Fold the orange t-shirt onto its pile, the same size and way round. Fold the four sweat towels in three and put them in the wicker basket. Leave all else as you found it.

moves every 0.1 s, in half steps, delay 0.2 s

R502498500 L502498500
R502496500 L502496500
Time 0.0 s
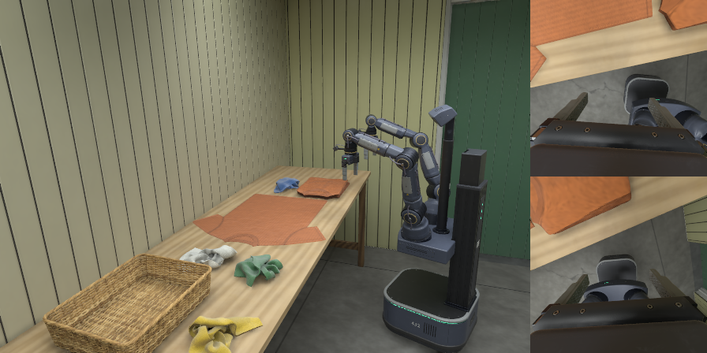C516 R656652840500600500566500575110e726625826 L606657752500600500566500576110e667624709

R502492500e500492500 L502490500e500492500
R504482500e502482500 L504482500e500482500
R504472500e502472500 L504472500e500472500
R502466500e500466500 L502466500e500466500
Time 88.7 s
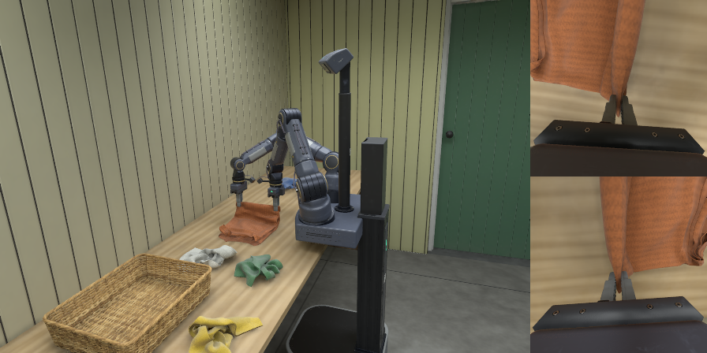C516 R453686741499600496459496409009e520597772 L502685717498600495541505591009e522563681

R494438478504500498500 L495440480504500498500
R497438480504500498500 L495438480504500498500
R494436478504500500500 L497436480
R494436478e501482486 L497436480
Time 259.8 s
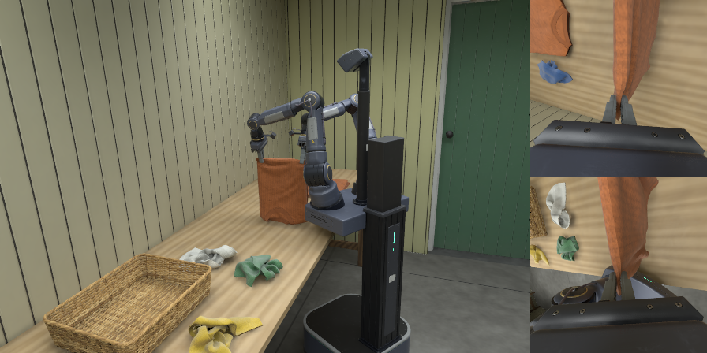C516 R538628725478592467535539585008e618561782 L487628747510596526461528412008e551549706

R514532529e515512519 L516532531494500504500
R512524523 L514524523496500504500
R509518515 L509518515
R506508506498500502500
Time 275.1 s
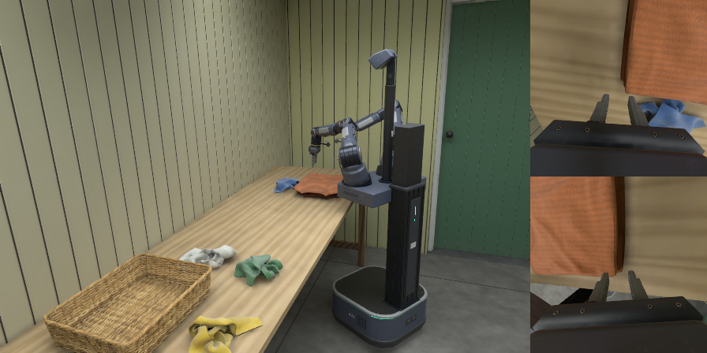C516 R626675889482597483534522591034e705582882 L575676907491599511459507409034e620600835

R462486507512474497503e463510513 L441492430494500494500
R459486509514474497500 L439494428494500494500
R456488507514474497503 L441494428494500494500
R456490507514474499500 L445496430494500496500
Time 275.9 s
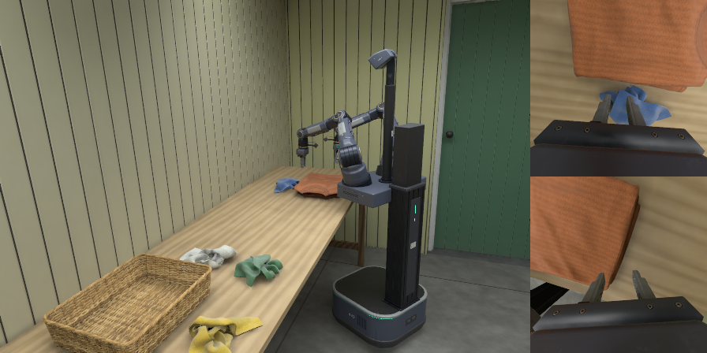C516 R611671893490599495500505600049e691584886 L552673881498600503460502408028e611589831

R446500508513468507500 L451508429498500498500
R442502508513468511500 L450518425
R438504509513468511500 L450528423
R436508507513466511500e465532511 L452540425
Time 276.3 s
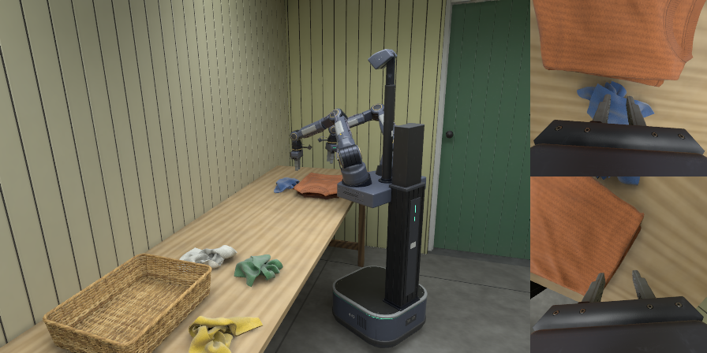C516 R600671895488599501479497598049e681587887 L542675867501600501460501408028e604585829

R436510505511466511500 L457546433
R438510505511466511500 L466548444
R440508500511468511500 L475548460
R444510498509472511500 L486546475
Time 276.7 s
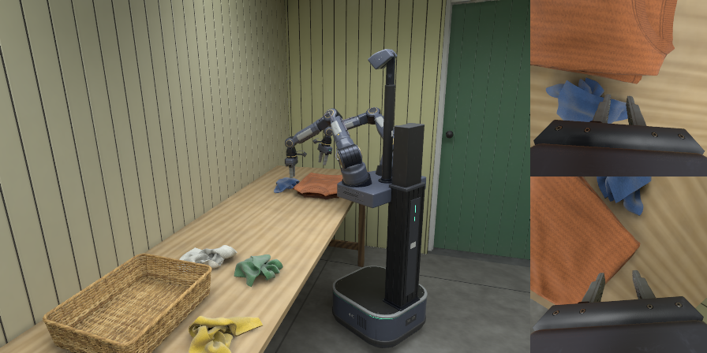C516 R586673897480598505457487589049e674593889 L532684853501600501460501408028e596585828

R448512496507476510500 L495544488
R454512495505480508500 L500542496
R461510493502482506500 L502538500
R469508492500486506500 L502532500
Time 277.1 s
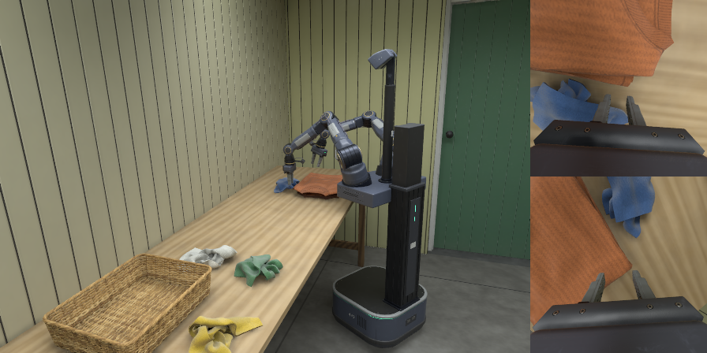C516 R574676896472596506441478578049e668598889 L529693848501600500460501408028e591589830

R475508494500490506500 L502526498
R481506493500492504500 L502520498
R488504495502494502500 L502514500
hold
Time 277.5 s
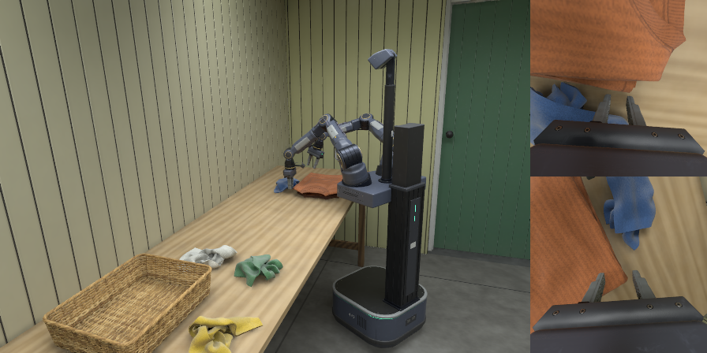C516 R568678895468595503435475572049e663602889 L529700848501600500460500408028e589593831

hold
L500498498
hold
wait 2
Re502512504
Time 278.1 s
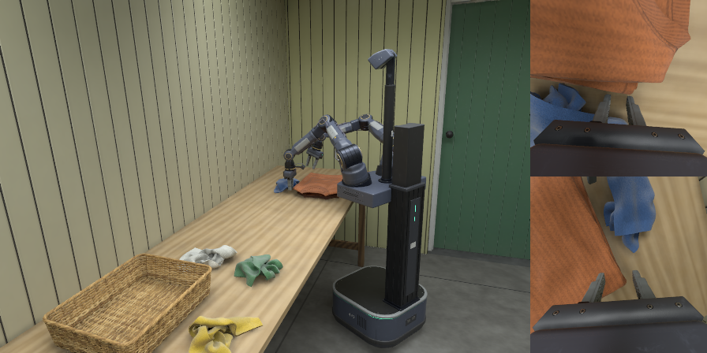C516 R567678895468595503434475570049e662603889 L529702849501600500460501408028e588594832

L504498500
hold
R502498500
hold
hold
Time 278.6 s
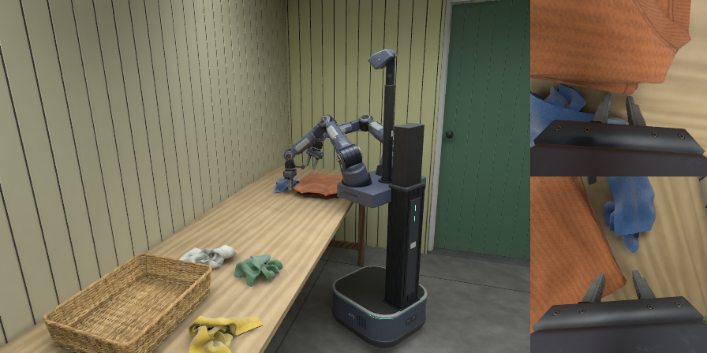C516 R567678895468595503434475570049e662604890 L530702849501600500460501408028e589594832

L504498496
R502498498 L510498493498500502500
L515498491
L517498491
L518498493
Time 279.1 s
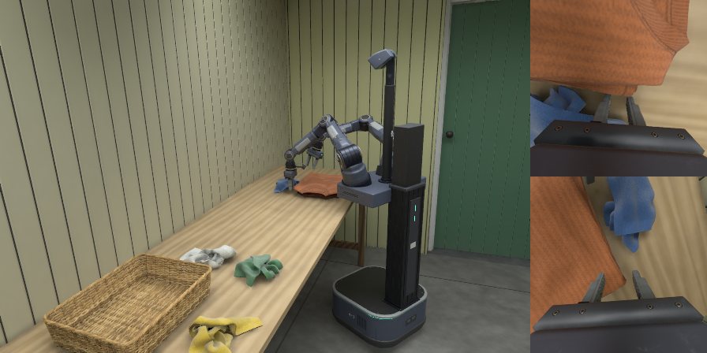C516 R567678895468595503434475570049e662604890 L531702848500600500460500408028e590594832

L520498493
L519498491
L519498491
L516498493
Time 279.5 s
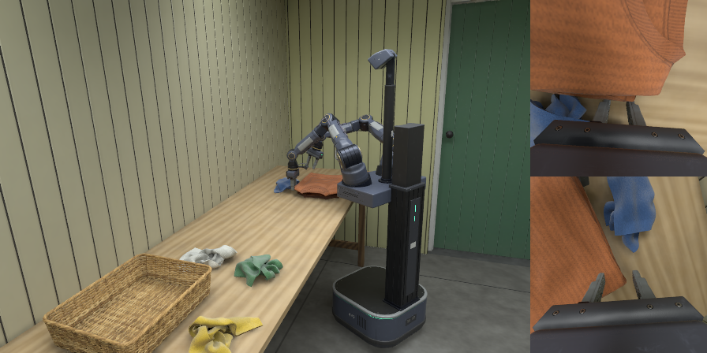C516 R567678895468595503434475570049e662604890 L534702847500600500460499408028e592592832

L512498495
hold
hold
hold
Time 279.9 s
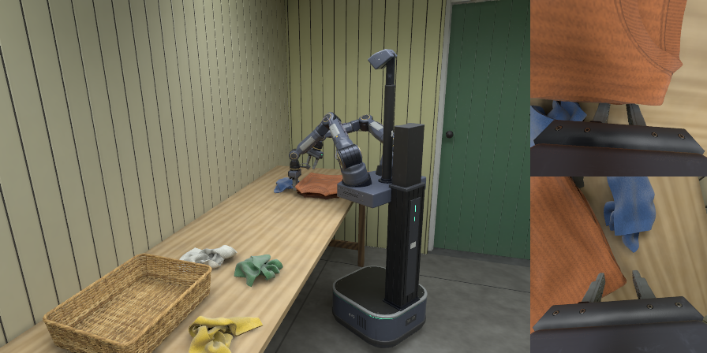C516 R567678895468595503434475570049e662604890 L537701846499600500460499408028e594591831

L488488497500498498500
L474476498502494498503
L458466499502488500500
L452462498500482500506
L452460496500476500500
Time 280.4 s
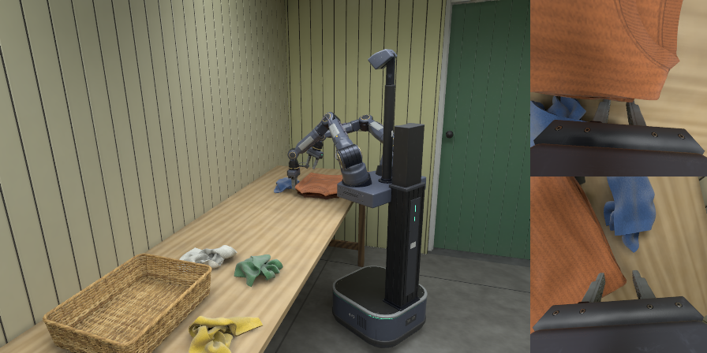C516 R567678895468595503434475570049e662604890 L535699845500600500461500408028e593590831

L455462493500470500503
L461468491500468500500
L467474492500468500503
L470480496500468500500
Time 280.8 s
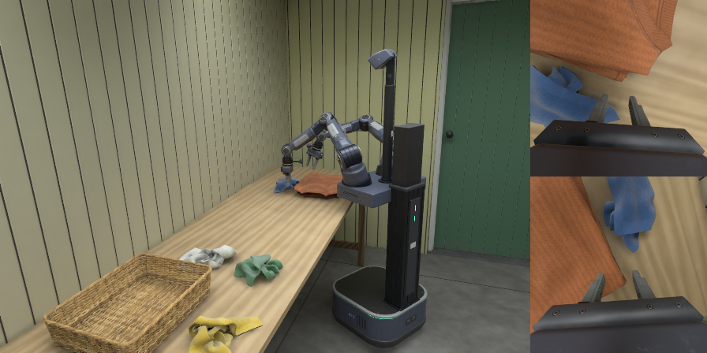C516 R567678895468595503434475570049e662604890 L525692845500600500477500403037e588590830

L472488500500466500500
L474496506500466500500
L475500508500466500503
L475502510500468500500
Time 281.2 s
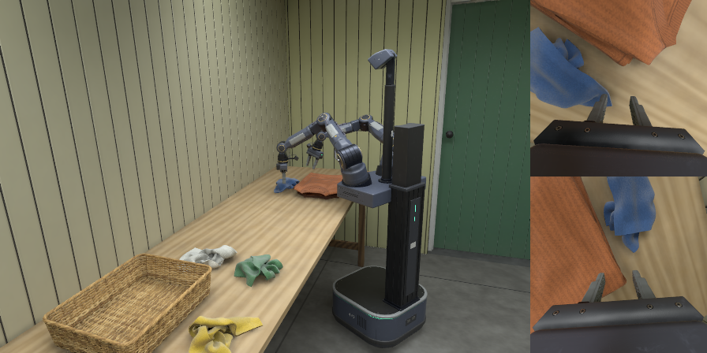C516 R567678895468595504434475570049e662604890 L518688844501600500501500400040e585591829

L475504510500468500500
L477508510500468500500
L477512508500468502500
L480514507500470502500
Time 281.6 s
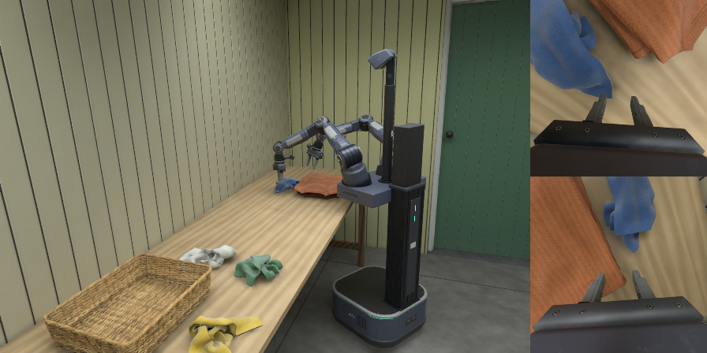C516 R567678895468595504434475570049e662604890 L512688847501600500524500403043e581596831

L484514507502474500500
L488512503502482500500
L494508502500488500500
L498504500
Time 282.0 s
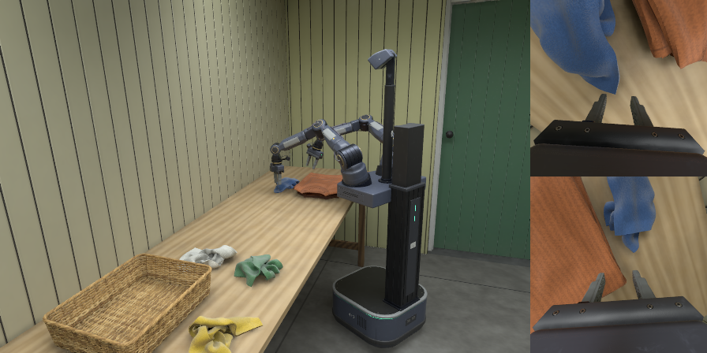C516 R567678895468595504434475570049e662604890 L508691849501600500544500410043e578601831

L500500500
hold
hold
L502516502502502502500
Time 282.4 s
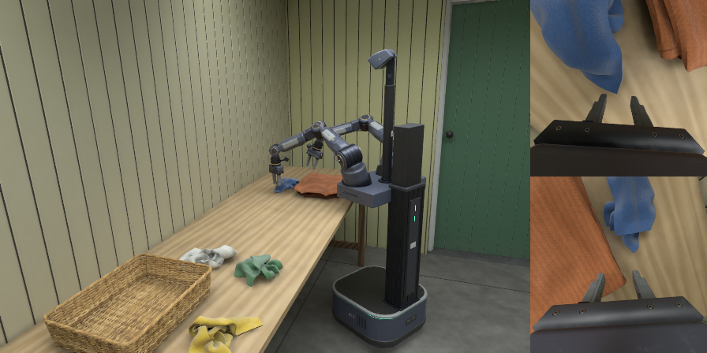C516 R567678895468595504434475570049e662604890 L507692849501600500549500413043e577603831

L504534506504504504500
L504544506504504504500
L504542506504506504500
L504540506504506502500
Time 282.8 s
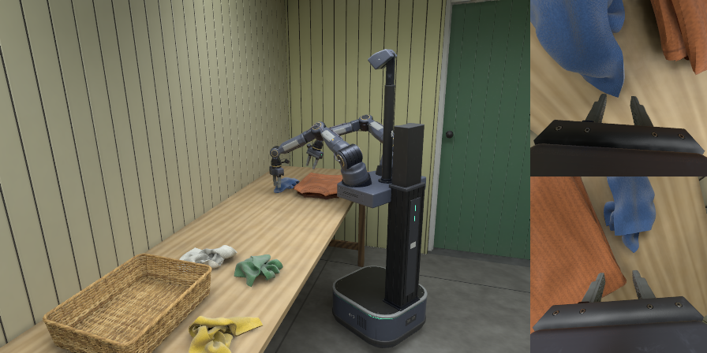C516 R567678895468595504434475570049e662604890 L507697850499600502548502412043e577604832

L504534506504504502500
L500518504504502502500
hold
L500498498
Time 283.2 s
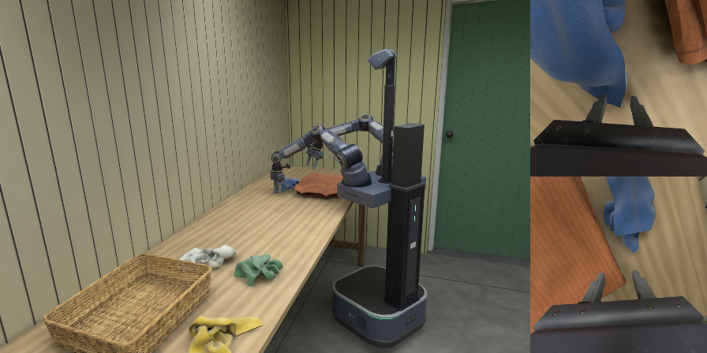C516 R567678895468595503434475570049e662604890 L508705852498600505545505411043e576608833

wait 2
L502500498
L502504498
L502506500
L502504500
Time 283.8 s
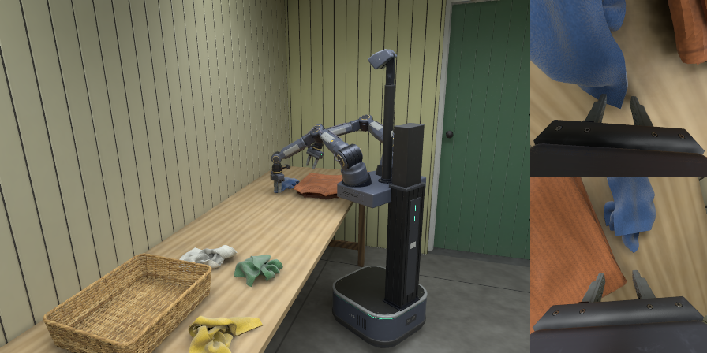C516 R567678895468595504434475570049e662604890 L508706851498600505544506411043e576608833

L502504500
L502504498
L500504498
L500504500
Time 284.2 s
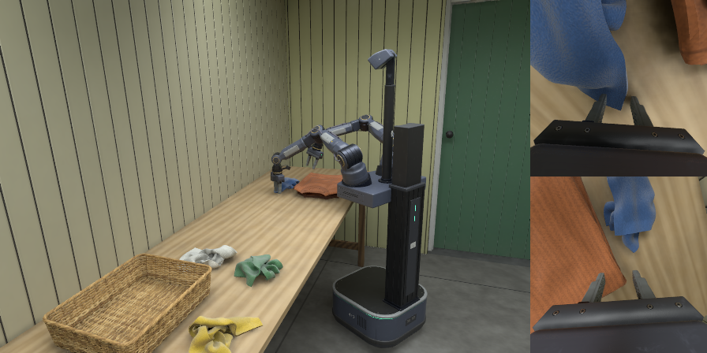C516 R567678895468595504434475570049e662604890 L508707852498600505544506411043e576609833

L502506500
L502506500
hold
L502504500500500500495
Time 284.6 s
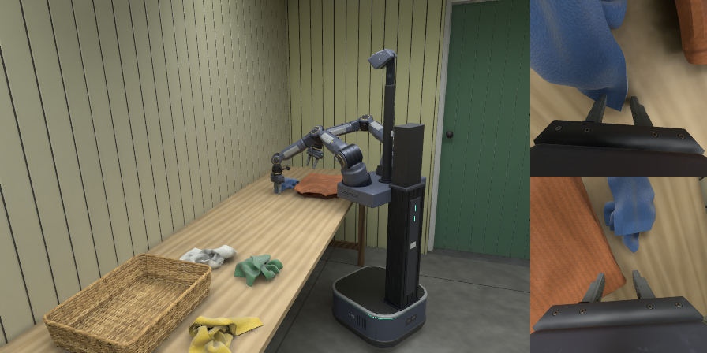C516 R567678895468595504434475570049e662604890 L507708852498600505544506411043e575610833

L500504502
L500504504500500500488
L500504504
L500504502498500498492
L498504504
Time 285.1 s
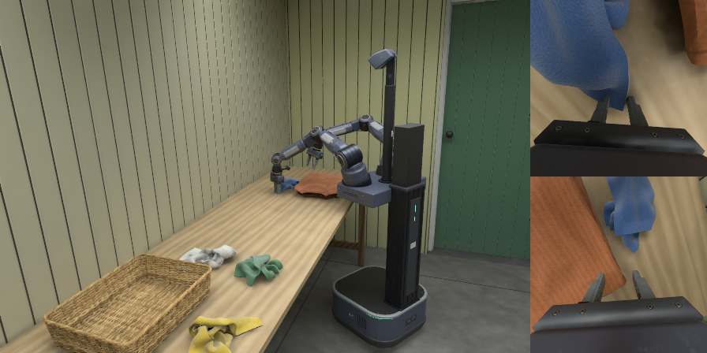C516 R567678895468595503434475570049e662604890 L507708853497600506544507411031e575610833

L498504504498500500492
L498504504
L498504504500500500492
L495504508500500500492
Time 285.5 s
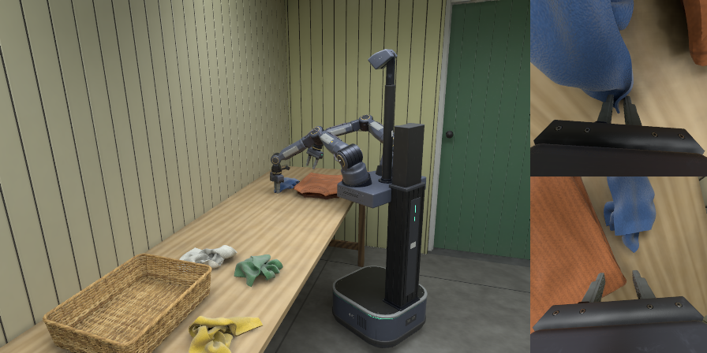C516 R567678895468595504434475570049e662604890 L507708854497600505544506411016e575611833

L495502510500500500495
hold
L500504502
hold
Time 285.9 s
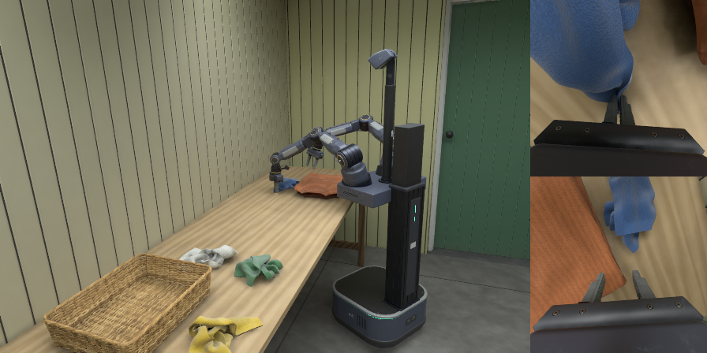C516 R567678895468595504434475570049e662604890 L505708856497600505544506411004e574612833

hold
L502504500500500500490
hold
L502504498
hold
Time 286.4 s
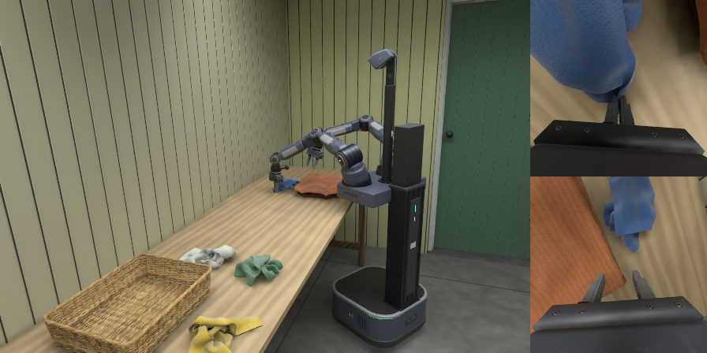C516 R567678895468595504434475570049e662604890 L505708856497600505544506411003e574613833

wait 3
R506494500498500502500 L502494500
R512490499498500502503 L502480500
R520484501496502502500 L502462502502498500500
R526480500496504502505 L502444502504498502500
R534476501494504502500 L502428504506498504500
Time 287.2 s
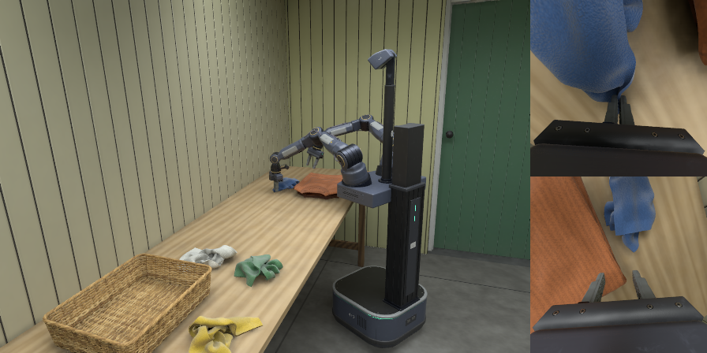C516 R568678895467594503434475571049e664604890 L505706856497600505544506411003e574612833

R540472499492504503500 L504418504506498504500
R544470501492504505500 L502410504506496504500
R544472499492504505504 L502410502504496502500
R546474499492504505500 L500406502504496502500
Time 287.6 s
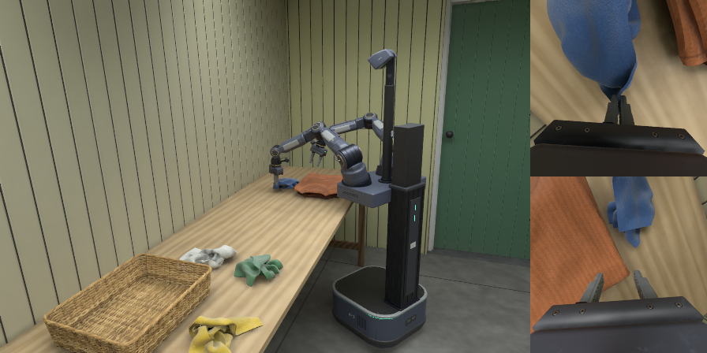C516 R574673896465594500436477573054e671601891 L506693857495599509546510412003e577602832

R548478498492504503500 L500408500506496504500
R548480496492504505500 L500408500506496504500
R550482494492504505503 L500408500508498503500
R550484494492504505500 L500406500510498505500
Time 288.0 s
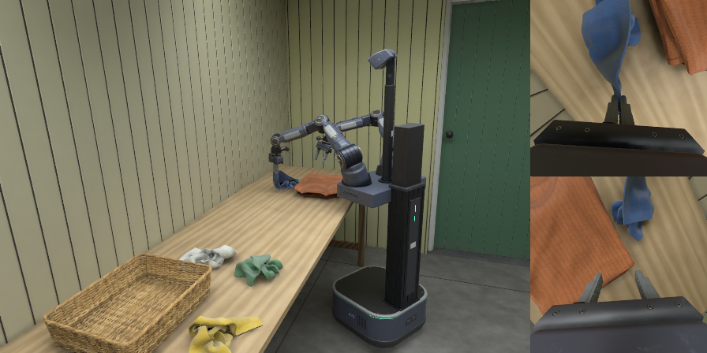C516 R584668896462593496439479577058e683597892 L506674858493599512548514413003e581592829

R550486492492504507500 L502408498511496507500
R552486492492504507500e562502497 L502408496511496507500
R554486492492504507503 L502408496513496507500
R551486490492502507500 L502408494513498507500
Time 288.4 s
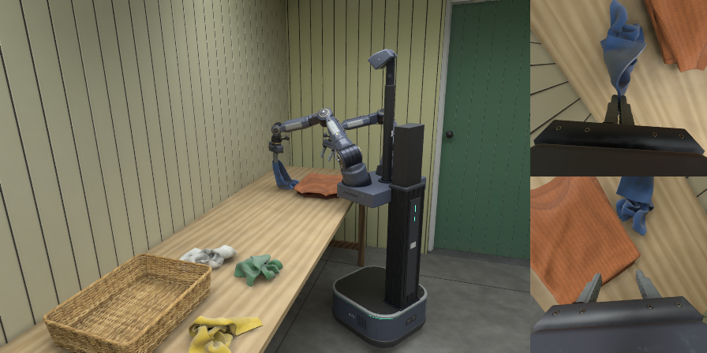C516 R594665895458591492442481579061e695595891 L506655858489598519549521415003e585582824

R553488490492502507500 L503408492513498509500
R555488490492504507500 L503406490513498509500
R555488488492504507500 L505406488513496507500
R555488488494504506500 L505408486511496507500
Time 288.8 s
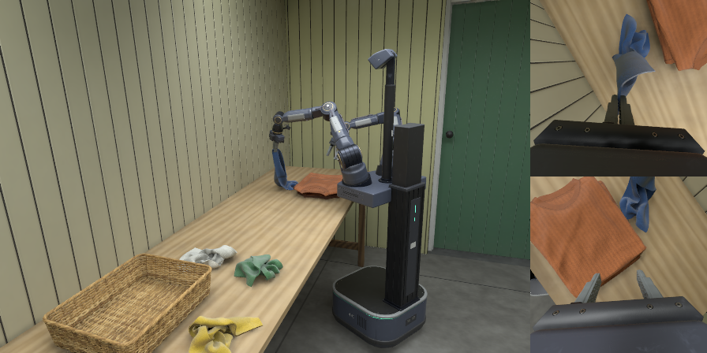C516 R605662894454588489445482582064e708594889 L506636857484595527549531419003e590572818

R553492488494504506503 L505412486511496507500
R551492488494504506500 L503418486511498507500
R547494486494502504504 L503424484510498505500
R543494489494502504500 L503432486510498505500
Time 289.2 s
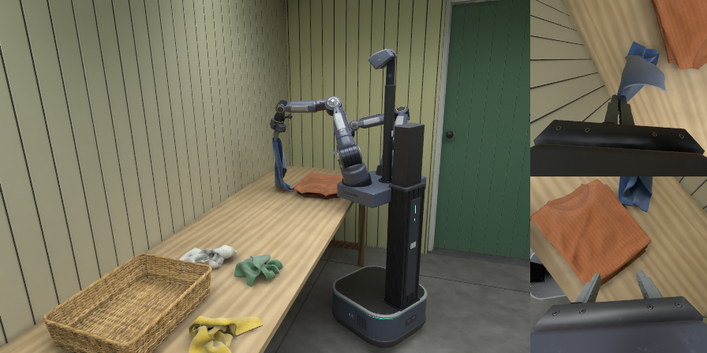C516 R616660891449585486449483584064e721593884 L507617855478592534549540423003e595564811

R539496489494502504505e543514481 L503440486508498505500
R537496489496502504500 L503444488508498505500
R531498488496502502500 L503450488506498504500
R525496490496502502500 L503458490506498504500
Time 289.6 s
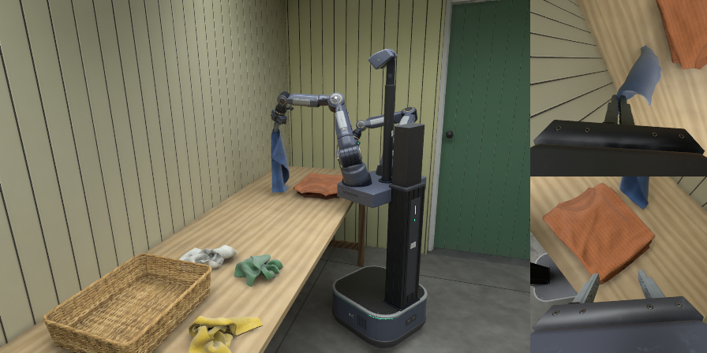C516 R625659890446582484451484586069e731594879 L507603852474588539549547426003e597560805

R521498492 L501468490
R518498495498500502500 L501474492504500502500
R512500495 L502480494
R506500496
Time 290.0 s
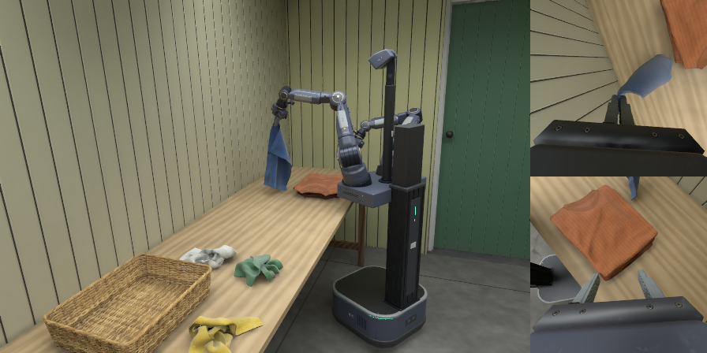C516 R631659888444581483452486587069e737595875 L508594851471586542548551429003e598557802

L500496496
hold
hold
hold
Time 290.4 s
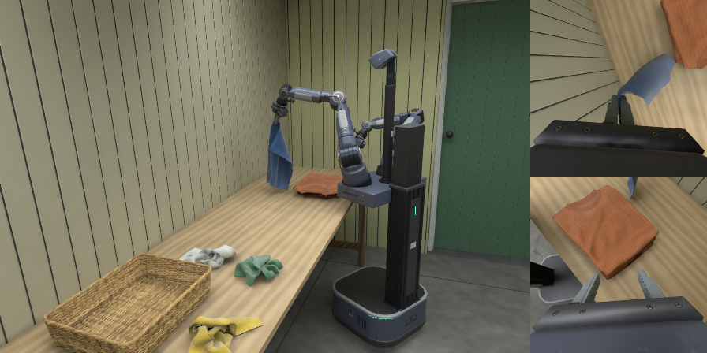C516 R633659887443581482452486587069e739596874 L508591850471585543548552429003e598557801

hold
hold
L500500496502500502500
hold
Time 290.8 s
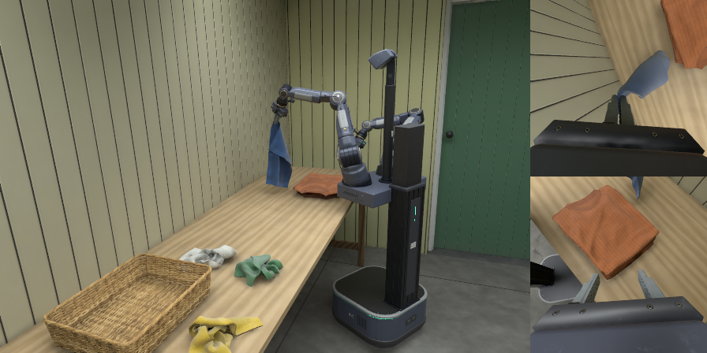C516 R633659888444581482452486587069e739596874 L508592850471585543548552429003e598557801

hold
hold
hold
hold
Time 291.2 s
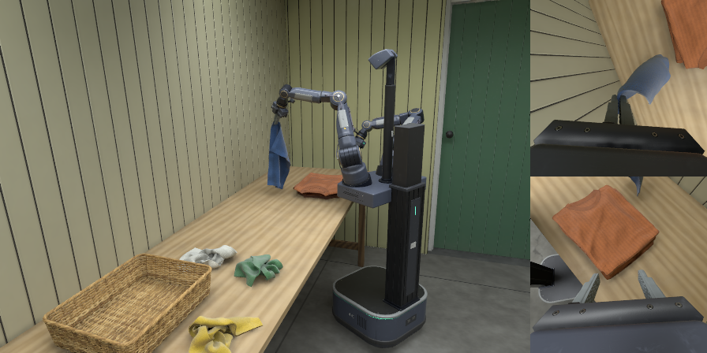C516 R633659888444581482452486587069e739596874 L508592850470585544548553430003e599556801

hold
hold
hold
hold
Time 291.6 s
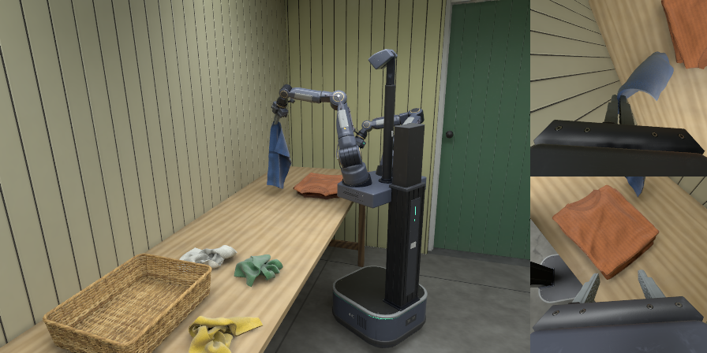C516 R633659888444581482452486587069e739596874 L508592850470585544548553430003e599557801

hold
hold
hold
hold
